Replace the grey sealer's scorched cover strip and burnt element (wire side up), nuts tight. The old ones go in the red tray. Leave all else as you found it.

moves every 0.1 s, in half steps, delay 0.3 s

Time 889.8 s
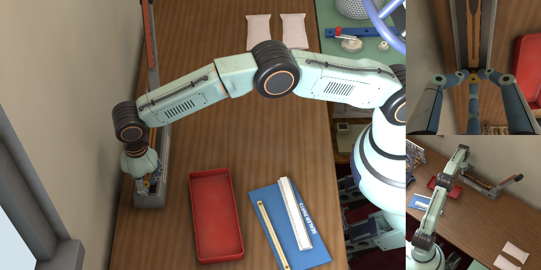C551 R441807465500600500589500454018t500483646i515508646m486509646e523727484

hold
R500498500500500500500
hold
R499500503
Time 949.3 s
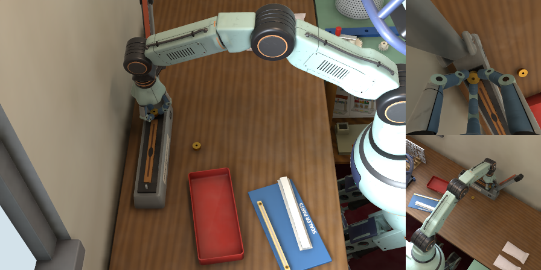C551 R443806528501599514555511417019t500483647i515508647m486509646e526721509

hold
R501498502500504500500t500507497i492494496m507496497
R500498500501508502500t500502499i497498499m503499499
R500494500501514502500t500499500i501501500m499500500
R500490500501524502500t500497500i503502500m497501500
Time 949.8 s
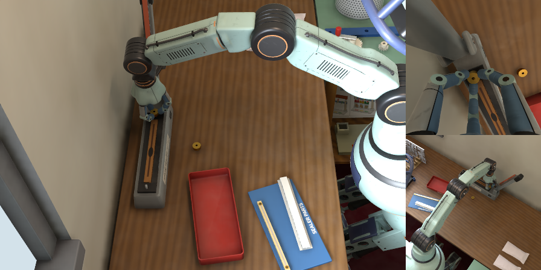C551 R443806528501599514555511417019t500483647i515508647m486509646e526721509

R500492500501554506500t500495500i504502500m496502500
R502498499500584513500i503502500
R502500499501600515500
R500500500500602513500
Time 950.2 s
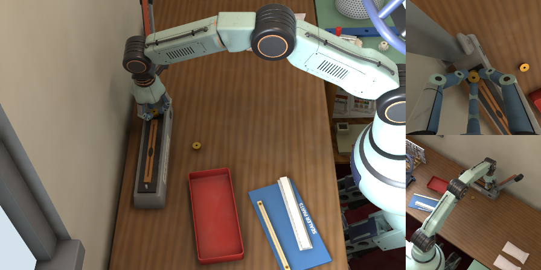C551 R443805528501599514540513409023t500481647i517510647m484510646e526721509

R497502499500602513500m499500500
R500502500501602515500
R500500500501602515500m499500500
R500500500499602516500
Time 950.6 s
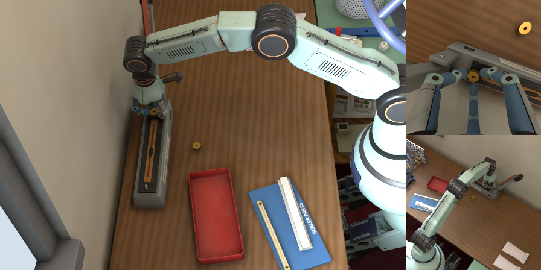C551 R443805528501599514466514407029t500477647i520511647m481511646e526721509

R500500500499604516500
R500500500500604513500
R500500500500602513500
R500500500501602515500
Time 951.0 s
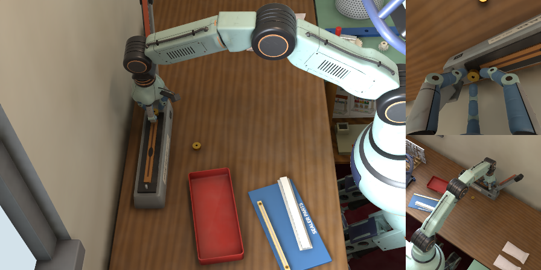C551 R443805528500599514409506458030t500477647i520511647m480511646e526721509

R500500500501602515500
R500500500499604516500
R500500500499604516500
R500500500500602513500
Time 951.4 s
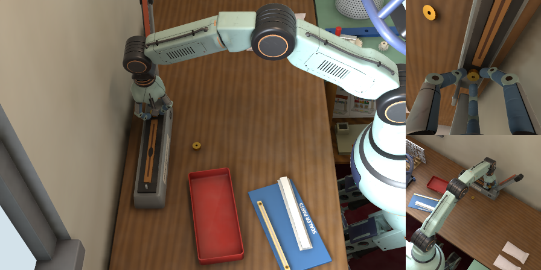C551 R443805528501599515406496534030t500477647i520511647m480511646e526721509

R500500500500600513500
R500500500500598513500
R501504502501576511500
R501508502501546506500
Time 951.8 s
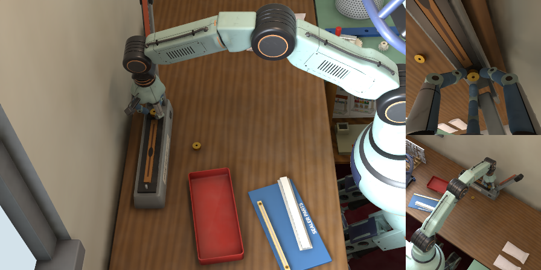C551 R443805528501599514459488590030t500477647i520511647m480511646e526721509

R500506500500522504500
hold
hold
R500502500500496500500t500505500i494497499m504498500
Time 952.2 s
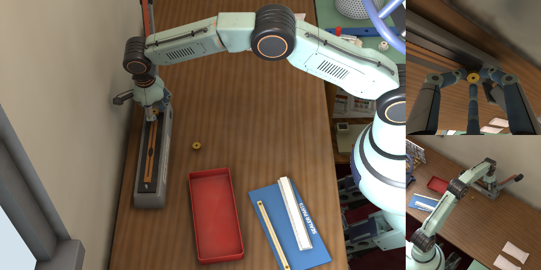C551 R443806528501599514507486599030t500477647i520511647m480511646e526721509

R500504500499492498500
R500502500499490498500t500505500
R498500501501484497500t500505500i499500500m504498500
R500500500501450493500t500501500m502499500
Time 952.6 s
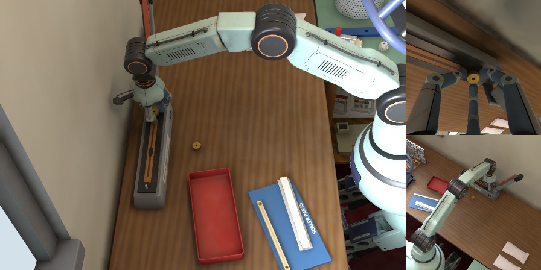C551 R443806528500599514506486599026t500479647i518510647m481511646e526721509

R500500500500412487500t500504498i496497498m504498498
R501500502499396485500t500507496i491494495m509496495
R500500500499392485500t500510495i488492494m512495494
R500500500499392485500t500509496i489493495
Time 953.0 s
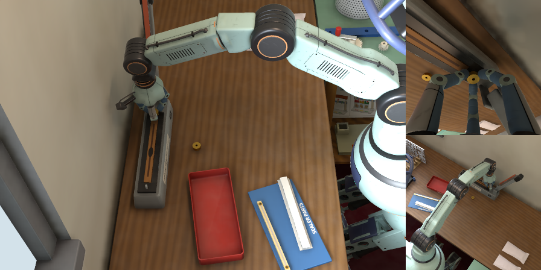C551 R443806528501599514477486596022t500482647i516510647m483509647e526721509

R500500500499392485500i490493495
R500498500501392484500
R500498500502392486500
R501500502499392485500
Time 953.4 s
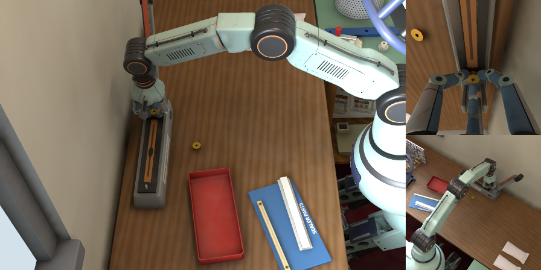C551 R443807528501599514413494549019t500482646i514509646m484508646e526721509

R501500502499392485500
R501500502501394484500
R500500500501392484500
R500500500501392484500
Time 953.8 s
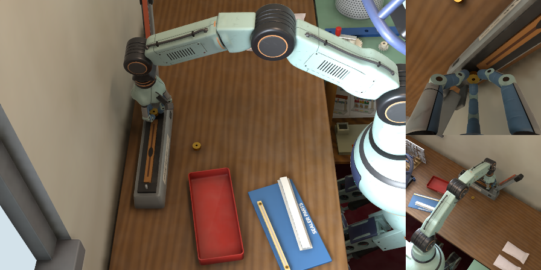C551 R443806528500599514405505469019t500483646i515508646m485509646e526721509

R501500502499392485500
R501500502499394485500i489494495m509494495
R499500503501392484500
R498500501502392486500
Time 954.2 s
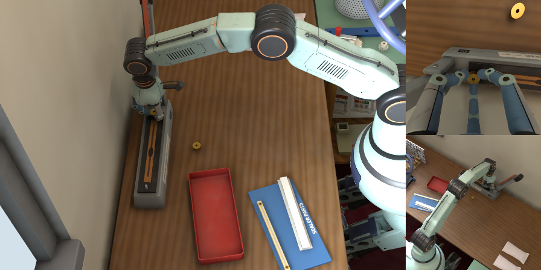C551 R443806528501599514458513410019t500483646i515508646m485509646e526721509

R500500500500400487500
R501498502500438491500
R499496503501478497500
hold
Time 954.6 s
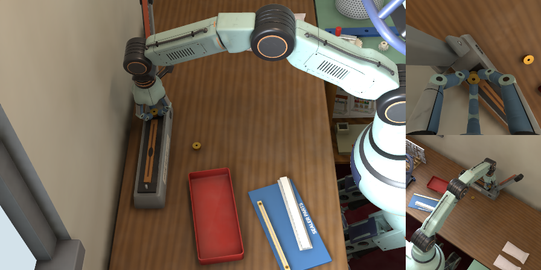C551 R443806528501599514538513408019t500483646i515509646m485509645e526721509

hold
R500498500
hold
hold
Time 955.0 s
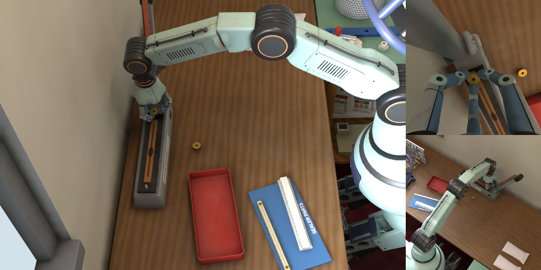C551 R443806528501599514555511417019t500483646i515509646m485509646e526721509

R499496503500500500500
R499492503
hold
hold
